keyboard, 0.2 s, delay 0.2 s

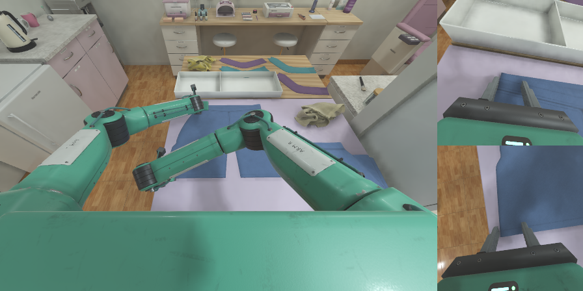R -225 652 277, 0 91 42, 100 0 1, 50. L -110 651 714, 0 71 71, 100 0 0, 50. Base. Head 0 56. Camera 1490, 0 83 55, 100 0 0

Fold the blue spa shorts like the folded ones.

R> d4 x10 L> d4 x8
